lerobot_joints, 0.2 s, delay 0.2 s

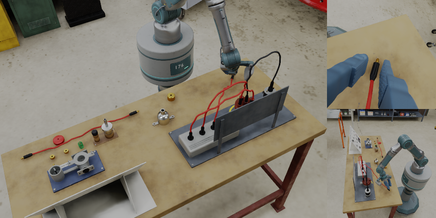R joints -2 39 112 36 56 22, 455 137 58, -33 48 -81, 76 65 7, 25. Torso joints 195. Base. Camera 1378 -853 1212, -59 34 -73, 56 83 -6
{"j1.pos": -2.0, "j2.pos": 39.5, "j3.pos": 111.5, "j4.pos": 36.4, "j5.pos": 56.1, "j6.pos": 22.2, "grip.pos": 28, "t1.pos": 195.0, "forward.pos": 0.0, "left.pos": 0.0, "turn_left.pos": 0.0}

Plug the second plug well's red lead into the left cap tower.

{"j1.pos": -2.5, "j2.pos": 41.1, "j3.pos": 111.6, "j4.pos": 37.5, "j5.pos": 53.4, "j6.pos": 21.9, "grip.pos": 28, "t1.pos": 195.0, "forward.pos": 0.0, "left.pos": -0.1, "turn_left.pos": 0.0}
